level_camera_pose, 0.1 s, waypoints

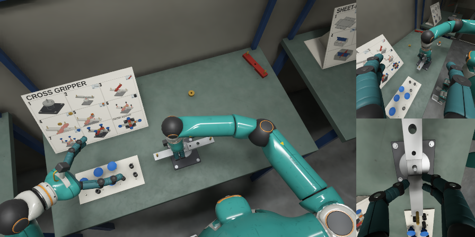R 3 1022 324, 7 100 -1, 31 -3 -95, 24, tips 0 -21 144, 12 20 146, -12 20 146. L -212 705 193, 57 48 66, 75 2 -66, 126, tips 0 75 145, 12 -74 147, -12 -74 147. Base. Camera 1108, 1 91 41, 100 -1 0
R501756331507600499531497405024t500500500i500500500m500500500 L447676298557548566575502434126t500500500i500500500m500500500 B500500500

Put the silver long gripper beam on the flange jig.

R501757331507600499531497405009t500525489i500479491m500480492 L447676298558549566575502434126
